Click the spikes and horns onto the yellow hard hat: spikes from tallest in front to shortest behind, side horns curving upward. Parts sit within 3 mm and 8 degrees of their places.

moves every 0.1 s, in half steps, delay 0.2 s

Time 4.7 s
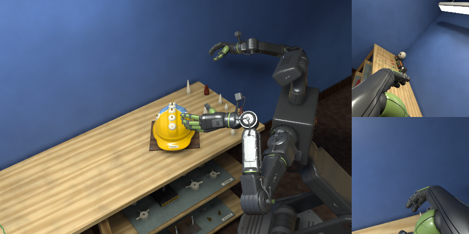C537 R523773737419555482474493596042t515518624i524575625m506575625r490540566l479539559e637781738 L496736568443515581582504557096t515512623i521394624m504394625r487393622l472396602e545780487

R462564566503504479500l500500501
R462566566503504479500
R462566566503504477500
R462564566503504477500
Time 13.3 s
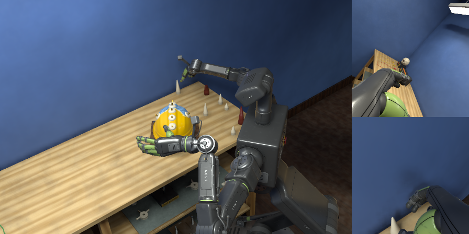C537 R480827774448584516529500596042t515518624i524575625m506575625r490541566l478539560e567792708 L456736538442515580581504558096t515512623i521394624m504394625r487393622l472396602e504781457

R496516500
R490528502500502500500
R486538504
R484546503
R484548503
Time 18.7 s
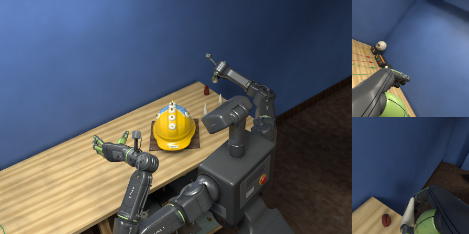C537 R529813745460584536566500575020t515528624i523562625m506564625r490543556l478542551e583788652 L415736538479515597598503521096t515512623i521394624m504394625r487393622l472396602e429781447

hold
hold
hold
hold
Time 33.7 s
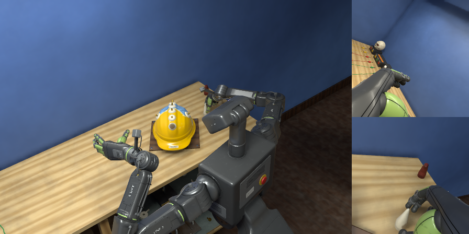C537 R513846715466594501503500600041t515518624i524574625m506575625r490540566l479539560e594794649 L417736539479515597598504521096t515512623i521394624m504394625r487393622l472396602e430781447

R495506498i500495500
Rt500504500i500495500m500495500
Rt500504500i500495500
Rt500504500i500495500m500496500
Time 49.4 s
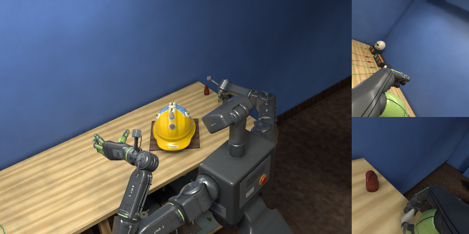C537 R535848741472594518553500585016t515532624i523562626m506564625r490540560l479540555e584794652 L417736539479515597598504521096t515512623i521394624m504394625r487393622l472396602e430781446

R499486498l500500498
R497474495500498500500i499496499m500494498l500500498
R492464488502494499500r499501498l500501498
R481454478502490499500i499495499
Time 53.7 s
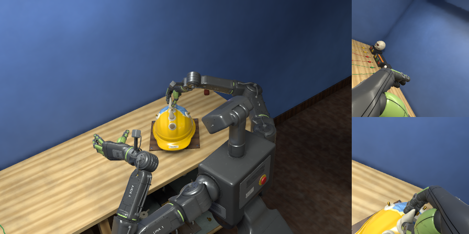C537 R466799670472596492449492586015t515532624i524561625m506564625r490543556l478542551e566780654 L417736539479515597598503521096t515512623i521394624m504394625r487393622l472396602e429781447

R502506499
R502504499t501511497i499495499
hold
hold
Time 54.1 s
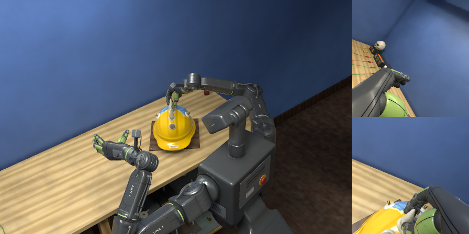C537 R466801670472596492449492586015t514532624i524561625m506564625r490543556l478542551e566781654 L417736539479515597598503521096t515512623i521394624m504394625r487393622l472396602e429781447

hold
R502500499t503521493i498491497m500489496r500500501l500500501
Rt504533485i498484493m500483492
R502504499t505537482i497482492m499481491
R502506499t505537482i497481492m499480490
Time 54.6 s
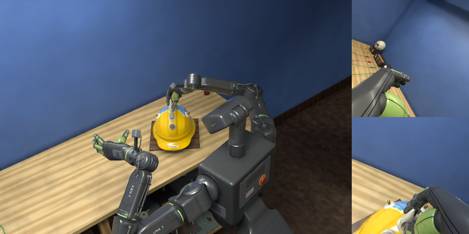C537 R466801670472596492449492586015t515533624i523561625m506564625r490543556l478542551e566781654 L417736539479515597598503521096t515512623i521394624m504394625r487393622l472396602e429781447

R502510499l500500499
R503514501t504529487i498485494m501483492r500500499
R503518501t504528488i498486495m500484493
R501526502t504531486i497485494m500482492
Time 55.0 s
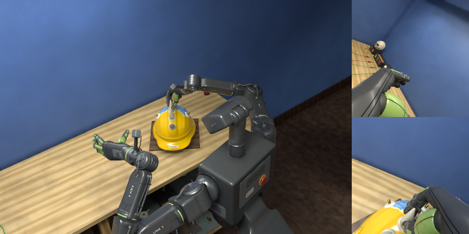C537 R466803670471595492449492585013t515534624i524560625m505564625r490543557l478542551e567782654 L417736539479515597598503521096t515512623i521394624m504394625r487393622l472396602e429781447

R499532503t504535483i496483493m499480491
R499540503t504538481
R499544503
R500546504
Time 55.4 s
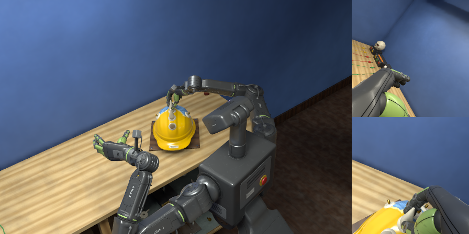C537 R466803670469595493449490585014t516534624i523561625m507564625r490543556l478542551e568783654 L417736539479515597598504521096t515512623i521394624m504394625r487393622l472396602e429781447

hold
hold
R499520503
R500500500
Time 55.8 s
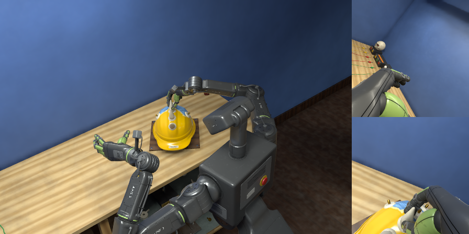C537 R466803670469595493449489585014t516534624i523561625m507565625r490543556l478542551e568783654 L417736538479515597598504521096t515512623i521394624m504394625r487393622l472396602e429781447

R500492500
R499488498
R501488497
hold
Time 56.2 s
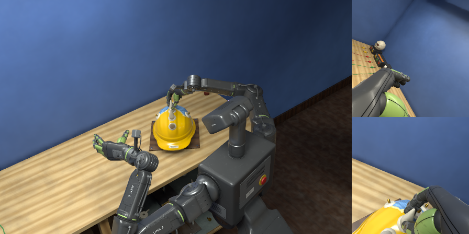C537 R466803670472596492449492586014t515534624i523561625m507564625r490543556l478542551e567782654 L417736539479515597598503521096t515512623i521394624m504394625r487393622l472396602e429781447

hold
Rt502520493i499491497m499490496
Rt501500500i501500500m500499500
R502488499t500498500i500502500m500502500
Rt500496500i499504500m501505500
Rt500488499i499511500m500511499r500499502l500499501
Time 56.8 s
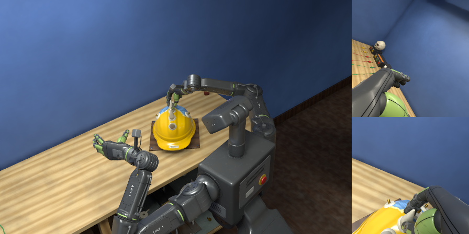C537 R466801670471595492449492586016t515532625i523561625m507564626r490543556l478542551e567781654 L417736539479515597598504521096t515512623i521394624m504394625r487393622l472396602e429781447

Rt500486500i500512501r500497503l501497503
Rt500490500i501509500m499506500r500498506l500499504
Rm499501500r500499504l501499503
Ri501501500r500500503l501500506
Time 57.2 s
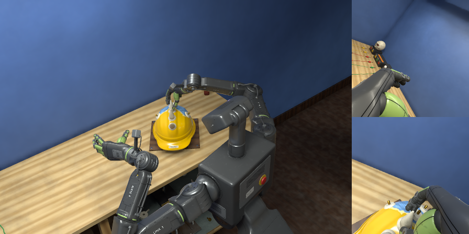C537 R466801670472595492449492586039t515520624i522573626m507575625r490540559l478539553e566781654 L417736539479515597598503521096t515512623i521394624m504394625r487393622l472396602e429781447

Rr500500502
Rr500500502
Rr500500502
R504494500r500500502
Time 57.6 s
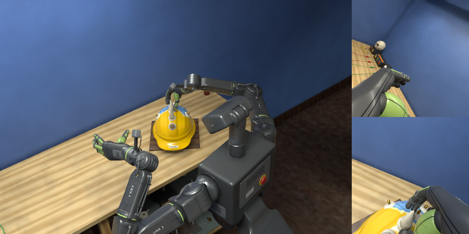C537 R466802670472596492449492586041t515519624i523574626m506574625r490540563l479539559e566781654 L417736539479515597598503521096t515512623i521394624m504394625r487393622l472396602e429781447

R510488502r500500502
R518478505r500500502
R528472509
R543472511
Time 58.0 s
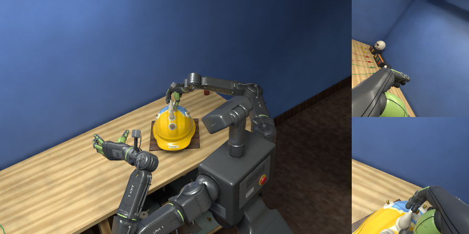C537 R468799671472596491449492586041t515519624i523574626m506574625r490540565l479539559e568780654 L417736539479515597598503521096t515512623i521394624m504394625r487393622l472396602e429781447

R557480509
R572496509498502501500
R584516505
R594530503497502499500t500501500
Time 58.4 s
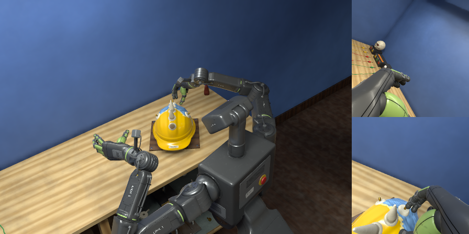C537 R479796673471595491449493586041t515519624i523574626m506574625r490540566l479539559e578780654 L417736539479515597598503521096t515512623i521394624m504394625r487393622l472396602e429781447

R599538500496502500500
R599542500
R599544500497500499500
R598544499496502500500
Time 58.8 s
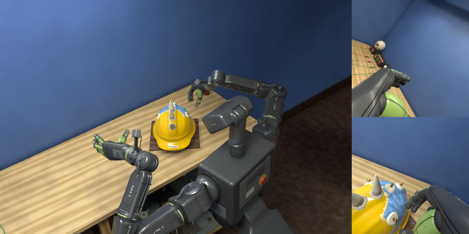C537 R501804674471595490451494587040t515519624i523574626m506574625r490540566l479539559e600782647 L417736539479515597598504521096t515512623i521394624m504394625r487393622l472396602e429781447

R598542499496502500500
R599542500496502500500
R599544500
R598544501497502499500
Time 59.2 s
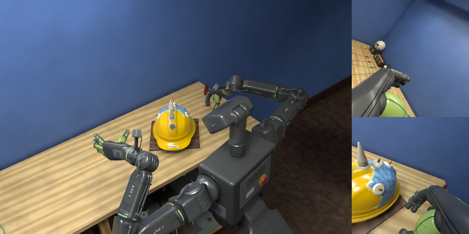C537 R523814674471595487452497588040t515520624i523574626m506574625r490540566l479539559e621780634 L417736539479515597598504521096t515512623i521394624m504394625r487393622l472396602e429781447

R598544501496502500500e559480427
R592546499e548486432
R580546501497502499500
R562546500497502499500
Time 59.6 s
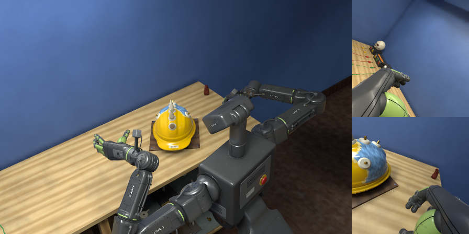C537 R544824674470594485453499588040t515520624i523574626m506574625r490540566l479539559e634775618 L417736539479515597598504521096t515512623i521394624m504394625r487393622l472396602e430781446

R543544498
R523534498
R508526498
R499516498
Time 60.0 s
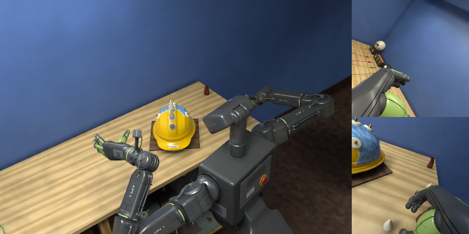C537 R555834673470594485453500589040t515520624i523574626m506574625r490540566l479539559e638773611 L417736539479515597598504521096t515512623i521394624m504394625r487393622l472396602e430781446

hold
hold
hold
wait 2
R494500501
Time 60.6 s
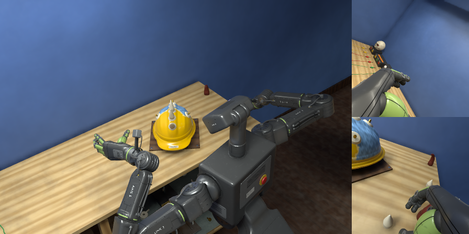C537 R555836673470594484453500589040t515520624i523574626m506574625r490540566l479539559e638773612 L417736539479515597598504521096t515512623i521394624m504394625r487393622l472396602e430781446

hold
R496500502
hold
hold
R495504498
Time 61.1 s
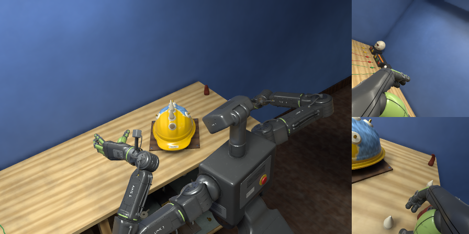C537 R554836673470594484453500589040t515520624i523574626m506574625r490540566l479539559e637773612 L417736539479515597598504521096t515512623i521394624m504394625r487393622l472396602e430781446

R489512494497500499500
R482522491
R479530488
R476534487
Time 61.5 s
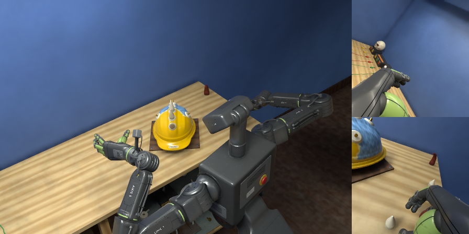C537 R552839672471594483453501589040t515520624i523574626m506574625r490540566l479539559e637773614 L417736539479515597598504521096t515512623i521394624m504394625r487393622l472396602e430781446

R475534489
R478528490
R485522491t500505500i500494500m500495500
R489514494
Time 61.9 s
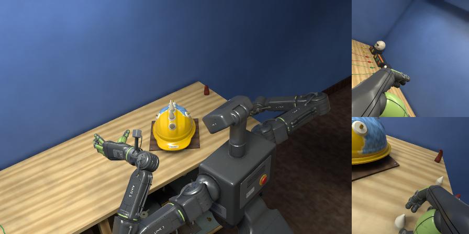C537 R547846669471594483453501588040t515520624i523574626m506574625r490540566l479539559e634774618 L417736539479515597598504521096t515512623i521394624m504394625r487393622l472396602e430781446

R492508497t500505500i500494500
Rt500505500i500494500m500495500
Rt500504500i500494500
Rt500504500i500494500m500496500
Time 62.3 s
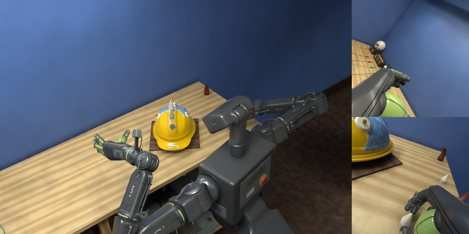C537 R546848668471594483453501588029t515525624i523568626m506570625r490540566l479539559e633775619 L417736539479515597598504521096t515512623i521394624m504394625r487393622l472396602e430781446

Rt500505500i500494500m500495500
Rt500505500i500494500
Rt500505500i500493500m500495500
Rt500500499i500497499m500498500
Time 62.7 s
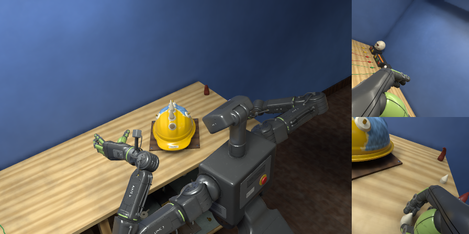C537 R546848668471594483453501588017t515530625i524560626m506563625r490540566l479539559e633775619 L417736539479515597598504521096t515512623i521394624m504394625r487393622l472396602e430781446

Rt501505498i500497498
Rt501510497i499496498m500498498r500500498l500500498
Rt501514496i499495498m500496498r500500497
R500498500l501500497
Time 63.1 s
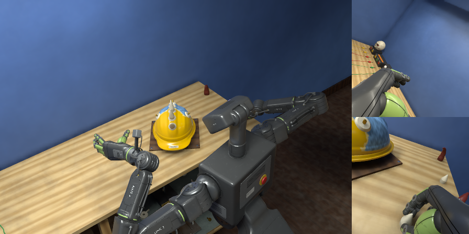C537 R546848668471594483453501588015t515530624i524558625m506562625r490540565l479539559e633775619 L417736539479515597598504521096t515512623i521394624m504394625r487393622l472396602e430781446

R500490500t501511497i499494498r500500497
R497480499m499495498r500500497l501501498
R488468503l500500498
R477456506498498501500t502510497r500500497l500500498
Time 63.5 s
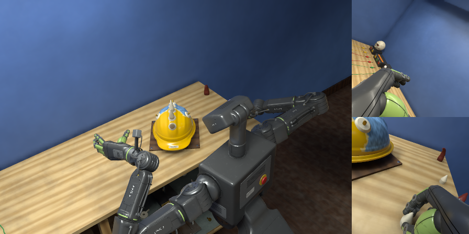C537 R546846668471594483453501589014t515532624i524558626m507563625r490540562l479540556e634775619 L417736539479515597598504521096t515512623i521394624m504394625r487393622l472396602e430781446

R459448510496498500500
R443442515496500500500r500501497l500501498
R426440521496500500500
R414442524493498499500
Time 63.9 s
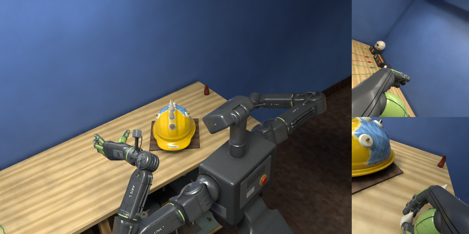C537 R538835670471594481453503588013t515532624i524558625m506562625r491540559l479540554e631776623 L417736539479515597598504521096t515512623i521394624m504394625r487393622l472396602e430781446

R410444524493498499500i498494498r499501498l500501498
R408444525494498501500
R408444525494498501500
R407444523493500499500e411506561
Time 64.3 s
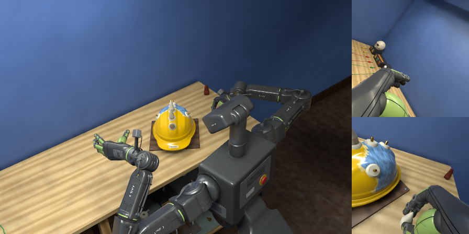C537 R518823676471593476452508587013t515532624i524558626m506562625r490542556l478541551e616782638 L417736539479515597598504521096t515512623i521394624m504394625r487393622l472396602e430781446

R407444523493500499500r500502500e405494553 Le498502501
R410444524494498501500
R410446524494498501500
R410444524494500501500
